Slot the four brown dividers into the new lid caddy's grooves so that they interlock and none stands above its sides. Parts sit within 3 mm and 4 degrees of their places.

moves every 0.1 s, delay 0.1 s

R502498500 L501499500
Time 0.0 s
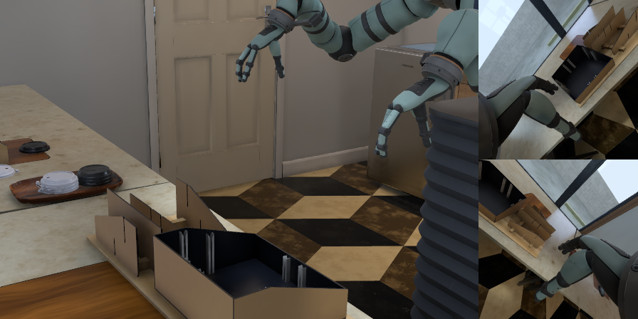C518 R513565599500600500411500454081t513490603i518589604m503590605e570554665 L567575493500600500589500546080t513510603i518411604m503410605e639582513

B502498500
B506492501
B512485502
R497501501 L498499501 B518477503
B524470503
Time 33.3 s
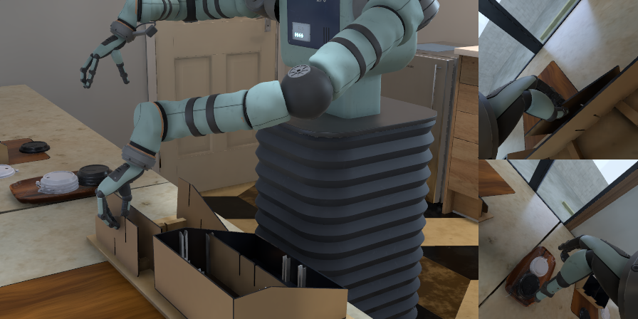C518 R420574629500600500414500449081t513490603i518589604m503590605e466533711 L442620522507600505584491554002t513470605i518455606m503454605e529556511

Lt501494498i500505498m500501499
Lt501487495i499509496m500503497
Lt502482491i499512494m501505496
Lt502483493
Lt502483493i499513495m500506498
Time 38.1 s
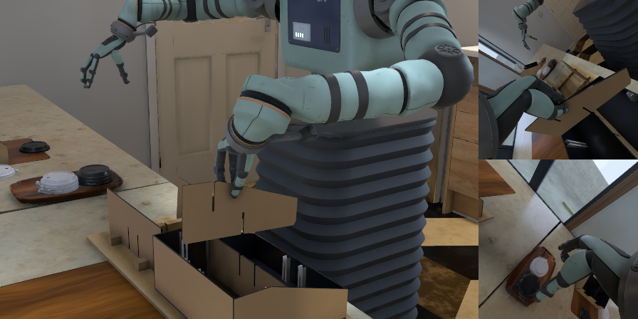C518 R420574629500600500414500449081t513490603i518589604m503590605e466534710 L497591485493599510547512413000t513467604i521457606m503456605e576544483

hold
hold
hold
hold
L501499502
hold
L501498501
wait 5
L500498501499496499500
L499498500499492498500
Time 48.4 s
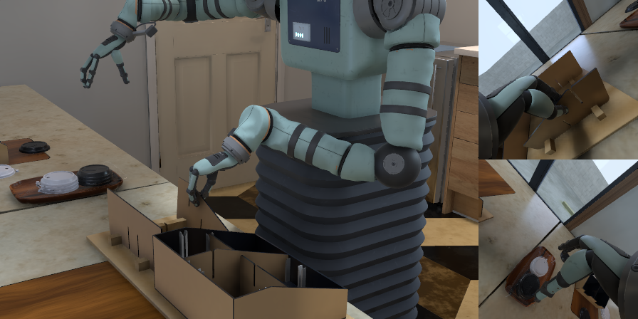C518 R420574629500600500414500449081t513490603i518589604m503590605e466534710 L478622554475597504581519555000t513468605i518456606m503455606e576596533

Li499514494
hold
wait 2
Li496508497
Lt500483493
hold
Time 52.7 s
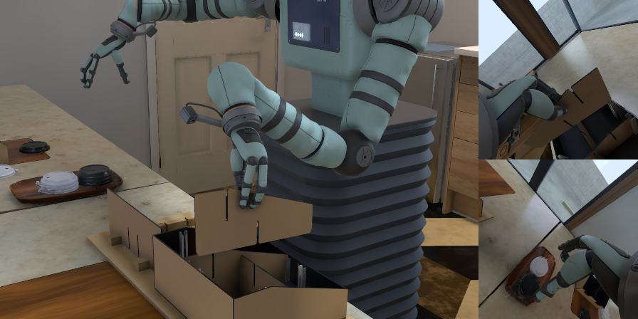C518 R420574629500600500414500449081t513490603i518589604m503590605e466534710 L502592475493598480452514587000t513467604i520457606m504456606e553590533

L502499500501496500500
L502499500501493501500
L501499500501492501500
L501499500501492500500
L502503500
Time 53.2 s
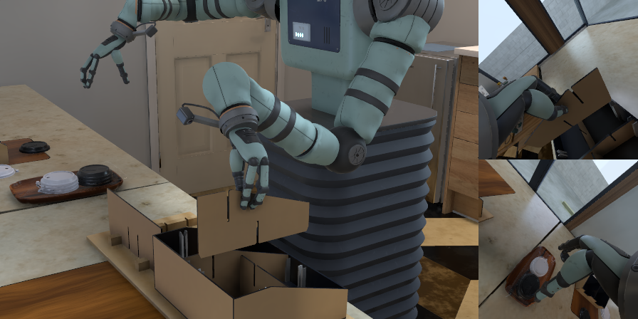C518 R420574629500600500414500449081t513490603i518589604m503590605e466534710 L502592475494598481444512582000t513467604i520457606m504456606e549589535

L502506500
L502508500
L501510500
L501510500
L501510499
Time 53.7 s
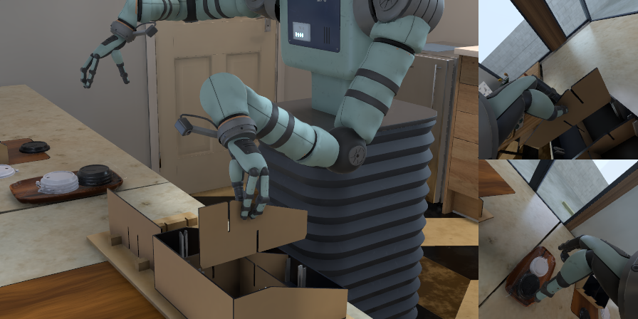C518 R420574629500600500414500449081t513490603i518589604m503590605e466534710 L502597476495598481442513580000t513467604i520457606m504456606e550589536

L500510499
L500511499
L501512499e506501495
L501512499
L500512499
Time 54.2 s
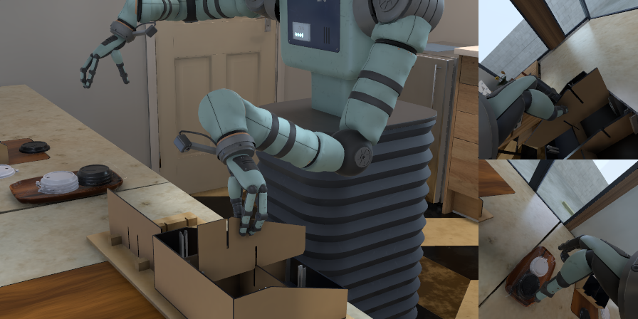C518 R420574629500600500414500449081t513490603i518589604m503590605e466534710 L502604475495598481442513580000t513467604i520457606m504456606e553590535

L500512499
L501512500
L501512500
L501513500
L502515500
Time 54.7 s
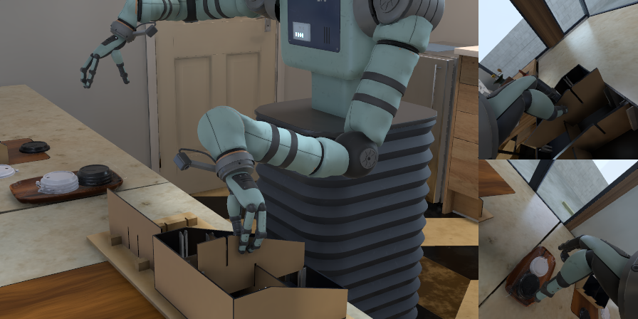C518 R420574629500600500414500449081t513490603i518589604m503590605e466534710 L501611475495598481442513580000t513467604i520457606m504456606e555591534

L502516500
L502516500e506501496
L502513500e505500495
L502509500
L501504500
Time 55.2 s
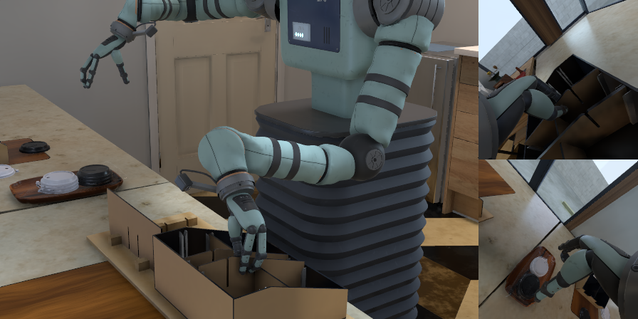C518 R420574629500600500414500449081t513490603i518589604m503590605e466534710 L502620475495598481442513580000t513467604i520457606m504456606e558592533

hold
L501499500
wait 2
Lt501492497i499504498m500504498
L501498500t501500500i500499500m500501500
Lt500501500m500499500
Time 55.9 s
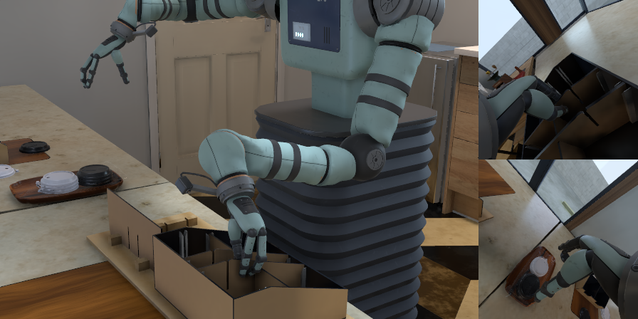C518 R420574629500600500414500449081t513490603i518589604m503590605e466534710 L502621475495598481442513580000t513468604i520457606m504456606e558592533

Lt500501500i500498501m500498500
Lt500501500i500498501m500497500
Lt500502500i500498501m500497500
Lt500508500i499489500m500491499
Lt500514500i499485500m500487499
Lt500515500i499484499m500487499
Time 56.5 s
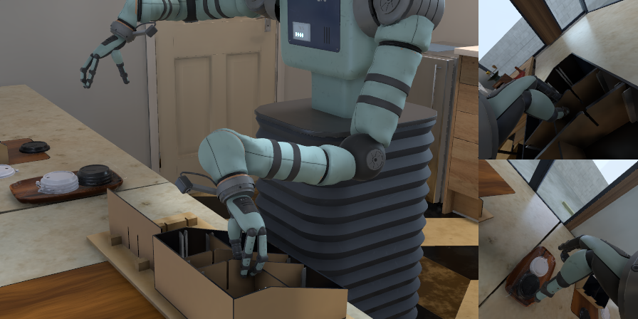C518 R420574629500600500414500449081t513490603i518589604m503590605e466534710 L502621475495598481442513580007t513472604i520452607m504452606e558592533

L501491500t500509500i499490498m500490500
L501482500t500503500
L501474500
L501470501
L497471504500503500500i499500500
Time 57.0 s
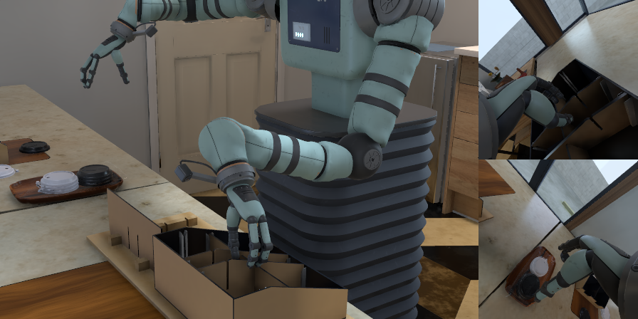C518 R420574629500600500414500449081t513490603i518589604m503590605e466534710 L501614475494598481442512581034t513484604i518437605m504437605e557591534

L492475508500507499500e494498499
L489484512500511498500
L486494515500514498500
L482499519500517498500
L478500523500520498500
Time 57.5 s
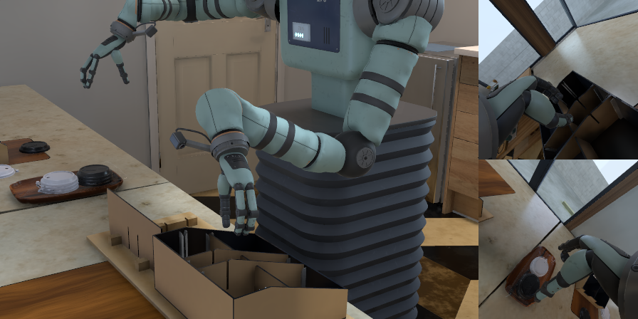C518 R420574629500600500414500449081t513490603i518589604m503590605e466534710 L496604481493598482456513589034t513484604i517437605m504437605e554591535

L474501527500523498500e505499492
L471501529500526498500e505497488
L469502530500527498500e502496487
L469502530500528498500e499494486
L470501530501528498500e496492485
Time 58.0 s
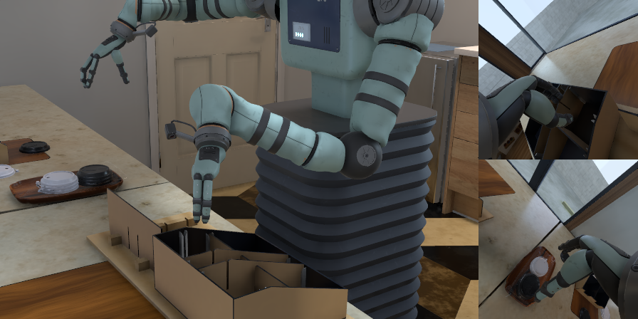C518 R420574629500600500414500449081t513490603i518589604m503590605e466534710 L483605494491598484494516599034t513484604i517437605m504437605e556590531

L469501531501528498500e493490484
L469502531501527498500e490489484
L469501530501527498500e488487484
L470500530501527498500e486485486
L471500529500527498500e485484487
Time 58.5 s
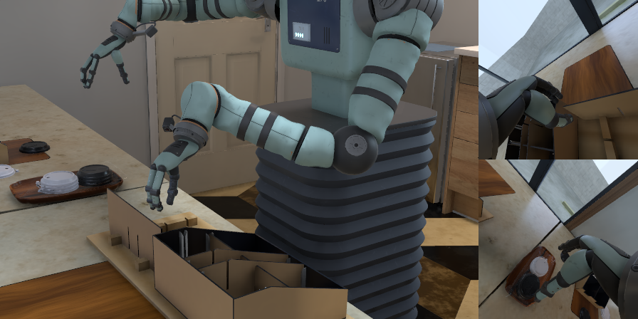C518 R420574629500600500414500449081t513490603i518589604m503590605e466534710 L464607514490599489549515586034t513484604i517437605m504437605e552585523

L474500526500524498500e484485489
L478500521501520498500
L484499516501515499500
L489499511501511500500
L494498506
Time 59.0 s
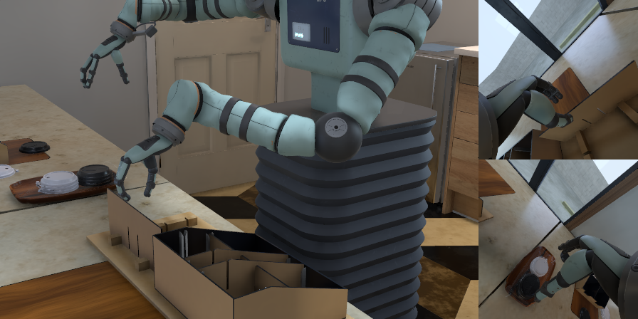C518 R420574629500600500414500449081t513490603i518589604m503590605e466534710 L451608527491599492580512559034t513484604i517437605m504437605e544578519

L499498502501502501500
L501498500
L502499499500500500500
hold
hold
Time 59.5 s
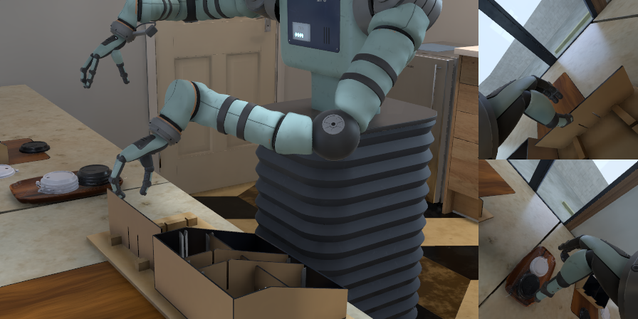C518 R420574629500600500414500449081t513490603i518589604m503590605e466534710 L449608529490599493583512555034t513484604i517437605m504437605e543577518

L501498500
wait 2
L501504500t500498500i500501500m500502500
L501510500500501500500t500495500i500504500m500505500
L501514500
L501515500t500495500i500504500m500505500
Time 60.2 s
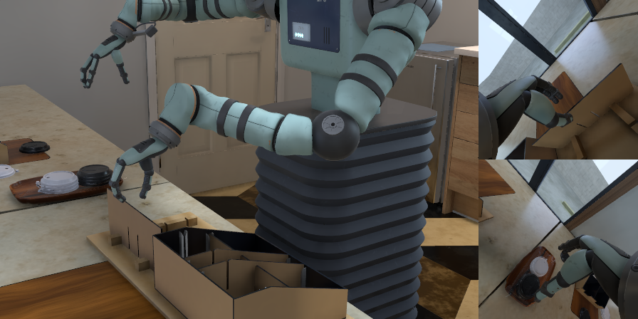C518 R420574629500600500414500449081t513490603i518589604m503590605e466534710 L449609529490599493583512555033t513483604i517438605m504438605e543577519

L501513500500500501500t499496500i500504500m500505500
L501511500t499496500i500504500m500505500
L501508499t500496500i500504500m500505500
L501505499t500496500i500504500m500505500
Lt500496500i500504500m500505500
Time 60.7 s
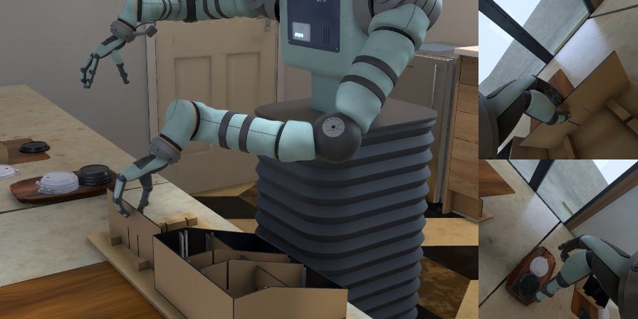C518 R420574629500600500414500449081t513490603i518589604m503590605e466534710 L448618529490599493583512554018t513476604i517445605m504447605e544578520

L502499500t500496500i500504500m500505500
Lt500496500i500504500m500505500
Lt500496500i500504500m500505500
Lt500496500i500504500m500505500
Lt500495500i500504500m500504500
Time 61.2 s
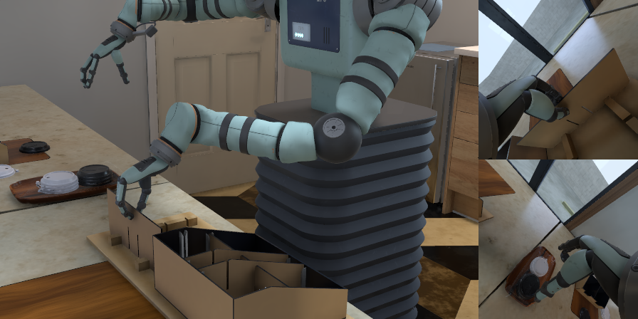C518 R420574629500600500414500449081t513490603i518589604m503590605e466534710 L449619529490599493583512554007t513471604i517450605m504453605e544579520

Lt500497500i500504500m500501500
Lt500500499i500505500
Lt500498499i500503500m500502499
Lt501491497i500503498m500505498
Lt501484495i500506497m500506497
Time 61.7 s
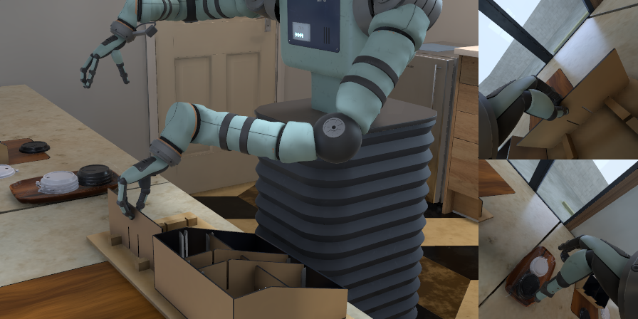C518 R420574629500600500414500449081t513490603i518589604m503590605e466534710 L449619529490599493583512554001t513469605i517456606m504456606e544579520

Lt502480492i499509495m500507496
Lt503482493
Lm501508496
Li500509496
hold
hold
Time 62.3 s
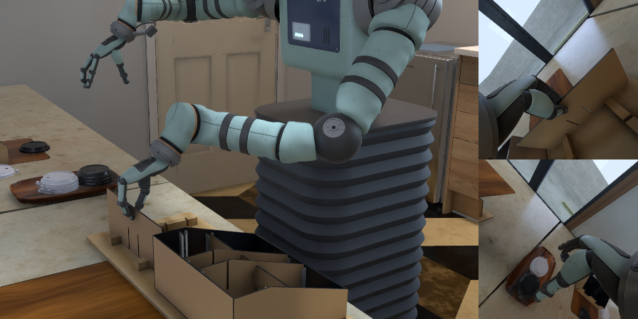C518 R420574629500600500414500449081t513490603i518589604m503590605e466534710 L449619529490599493583512554000t513467604i517456605m503456606e544579520

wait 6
L501498500
hold
hold
L501488500
L501477500e497494495
L502468500
L502460500
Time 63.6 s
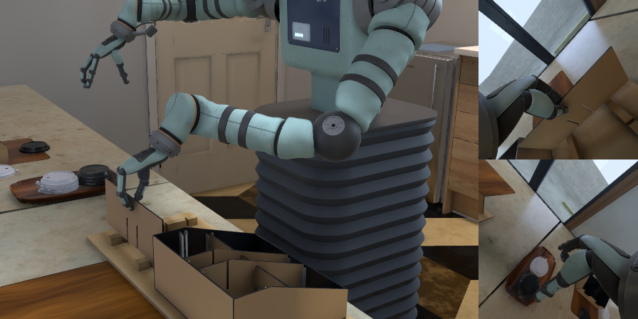C518 R420574629500600500414500449081t513490603i518589604m503590605e466534710 L448612529489599493583513554000t513466604i517456605m503457606e543578519

L501455499
L501453499
L503456497e490490496
L507462493e494490493
L514470486500501499500
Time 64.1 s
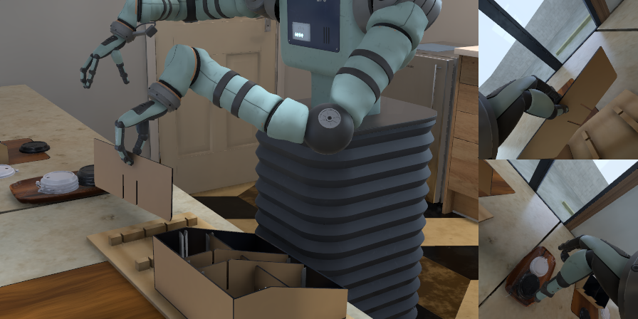C518 R420574629500600500414500449081t513490603i518589604m503590605e466534710 L449589528489599493583513554000t514466604i517455605m503458605e540574517

L520480478499501499500
L525490471499501499500
L529496467499502499500
L533499462499502499500
L536500458498502499500e540496475
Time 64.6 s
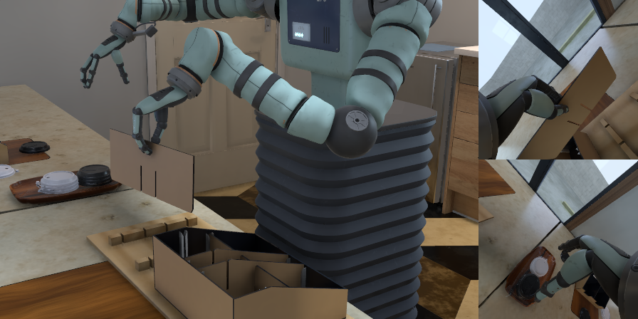C518 R420574629500600500414500449081t513490603i518589604m503590605e466534710 L461582513490599492585512551000t514466604i517455605m503458605e548573509

L538500456498502499500e543493475
L539500456499501498500
L536500458499501498500
L532499462499502499500
L527499469
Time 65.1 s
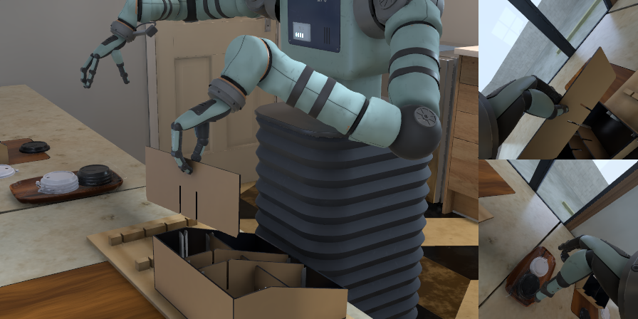C518 R420574629500600500414500449081t513490603i518589604m503590605e466534711 L480583489492599490587512548000t514466604i517455605m503458605e571570497

L522499476499501499500
L518501481
L514504485499500499500
L510508490499500500500
L506510494
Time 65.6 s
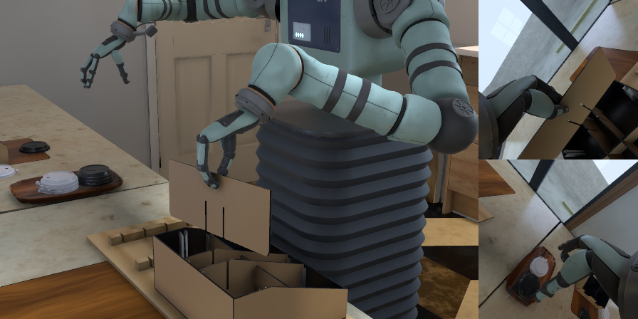C518 R420574629500600500414500449081t513490603i518589604m503590605e466534710 L490585477493599489588511546000t514466604i517455605m503458605e584566493

L503507497
hold
hold
L501498501
hold
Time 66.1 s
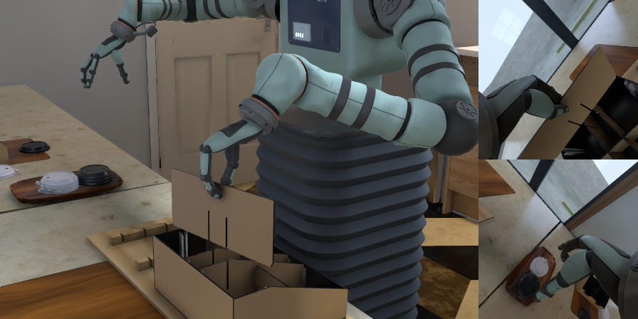C518 R420574629500600500414500449081t513490603i518589604m503590605e466534710 L491588476493599489588512546000t514466604i517455605m503458605e586567494

hold
hold
L501499500501504498500
L501499500501508497500
L501499500502508497500
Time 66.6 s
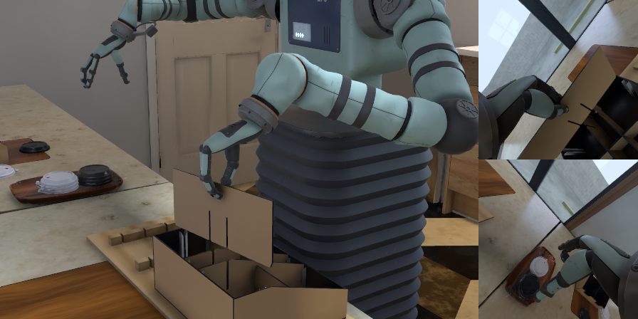C518 R420574629500600500414500449081t513490603i518589604m503590605e466534710 L491588476494599489589510544000t514466604i517455605m503458605e586567493

L501499499502507498500
L500501500501505499500
L501504500
L501507500
L501508501
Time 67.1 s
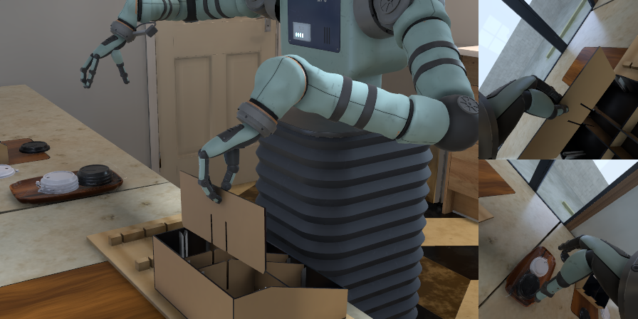C518 R420574629500600500414500449081t513490603i518589604m503590605e466534710 L491590476497600492594506534000t514466604i517455605m503458605e586565492

L501508501
L501507501
L500506502
L499504502501500501500
L501504501502500501500
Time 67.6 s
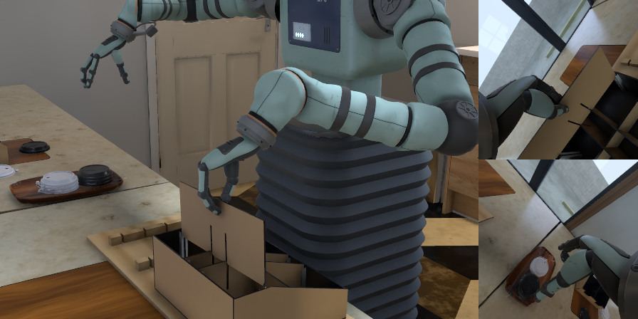C518 R420574629500600500414500449081t513490603i518589604m503590605e466534710 L491595476496600492594506534000t514466604i517455605m503458605e587567494

L503505499503500502500
L503507498503500502500
L503510498502500502500
L502516498
L501522499
